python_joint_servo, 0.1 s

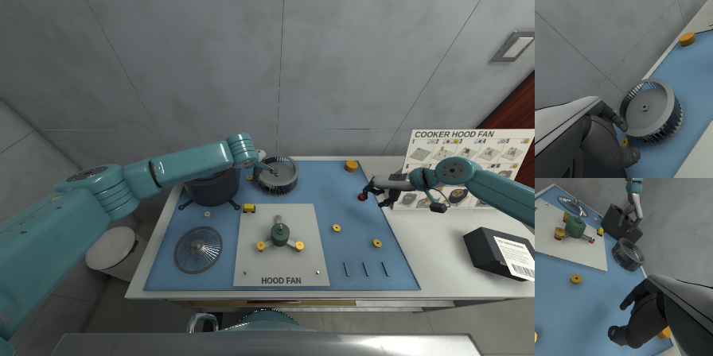R joints 47 69 -56 91 98 -49 -43, 471 -358 904, 0 0 -100, 63 78 0, 19, tips 15 23 124, 16 71 125, 6 43 74. L joints 72 18 -81 85 36 -69 60, 566 30 926, -1 0 -100, -98 19 1, 20, tips 16 -22 124, 15 -72 126, 6 -43 74. Torso joints 351. Base. Head 0 49. Camera 132 0 1405, 66 0 -75, 0 -100 0
right.servo_j([0.813, 1.197, -0.970, 1.596, 1.716, -0.852, -0.753])
right.gripper.move(0.019)
right.move_thumb(0.015, 0.023, 0.124)
right.move_index(0.016, 0.071, 0.125)
right.move_middle(0.006, 0.043, 0.074)
left.servo_j([1.254, 0.310, -1.416, 1.476, 0.635, -1.203, 1.056])
left.gripper.move(0.020)
left.move_thumb(0.016, -0.022, 0.124)
left.move_index(0.015, -0.072, 0.126)
left.move_middle(0.006, -0.043, 0.074)
torso.move(0.351)
base.move(0.000, 0.000, 0.000)
head.move(0.000, 0.851)

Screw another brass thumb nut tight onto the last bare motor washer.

right.servo_j([0.812, 1.196, -0.970, 1.594, 1.717, -0.852, -0.755])
right.move_thumb(0.014, 0.022, 0.124)
right.move_index(0.016, 0.072, 0.125)
left.servo_j([1.243, 0.216, -1.393, 1.206, 0.566, -1.201, 1.174])
left.move_thumb(0.016, -0.021, 0.124)
left.move_index(0.015, -0.071, 0.125)
left.move_middle(0.006, -0.044, 0.074)
head.move(-0.003, 0.852)
